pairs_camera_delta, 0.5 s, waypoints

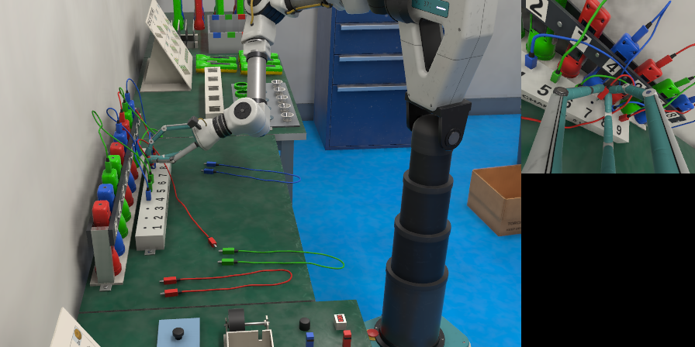R -297 -45 1779, -91 36 22, -6 -61 79, 7, tips 0 -14 199, 6 4 197, -6 4 197. Base. Camera 863, 0 -89 -45

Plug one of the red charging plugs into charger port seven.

position x=-2 y=+1 z=+1 rotation rx=+0.0 ry=+0.1 rz=-0.1 grip=-2 thumb thumb_x=+0 thumb_y=+19 thumb_z=-7 index index_x=-16 index_y=-9 index_z=-8 middle middle_x=+16 middle_y=-10 middle_z=-8 | base forward=+0 left=+0 turn_left=+0.0
